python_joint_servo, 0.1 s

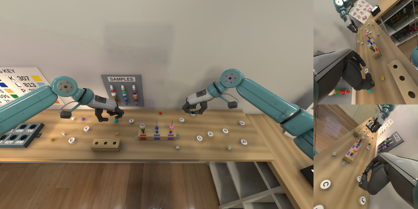R joints 64 40 -57 85 91 -72 -47, 515 -168 108, 1 0 -100, 17 99 0, 2, tips 18 34 106, 19 58 108, 6 44 63. L joints 62 52 -59 99 93 -66 -38, 473 199 114, 0 0 -100, -26 96 0, 16, tips 17 -25 107, 17 -68 108, 6 -44 74. Torso joints 350. Base. Head 0 45. Camera 135 0 548, 71 0 -71, 0 -100 0
right.servo_j([1.115, 0.697, -0.991, 1.484, 1.588, -1.256, -0.815])
right.gripper.move(0.002)
right.move_thumb(0.018, 0.034, 0.106)
right.move_index(0.019, 0.058, 0.108)
right.move_middle(0.006, 0.044, 0.063)
left.servo_j([1.076, 0.910, -1.027, 1.733, 1.616, -1.152, -0.657])
left.gripper.move(0.016)
left.move_thumb(0.017, -0.025, 0.107)
left.move_index(0.017, -0.068, 0.108)
left.move_middle(0.006, -0.044, 0.074)
torso.move(0.350)
base.move(0.000, 0.000, 0.000)
head.move(0.000, 0.785)

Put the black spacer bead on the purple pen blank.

right.servo_j([1.167, 0.645, -1.025, 1.502, 1.644, -1.325, -0.867])
right.gripper.move(0.000)
right.move_thumb(0.018, 0.038, 0.104)
right.move_index(0.020, 0.053, 0.105)
left.servo_j([1.029, 0.980, -1.010, 1.694, 1.589, -1.069, -0.612])
left.move_thumb(0.017, -0.024, 0.107)
left.move_index(0.017, -0.069, 0.108)
